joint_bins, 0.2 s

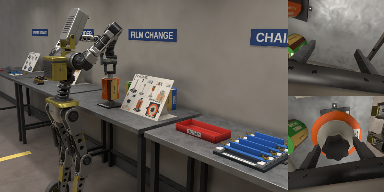R joints 144 23 -130 118 -48 62 150, 348 -94 265, 0 0 -100, -99 -10 0, 80. L joints 130 41 -113 104 -60 88 -122, 409 171 317, -1 0 -100, -3 100 0, 97. Torso joints 476. Base. Camera -1002 -1983 588, 66 72 -21, 74 -67 1

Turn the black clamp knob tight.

130 129 129 127 130 131 127 186 128 128 128 128 128 128 128 226 128 128 128 128
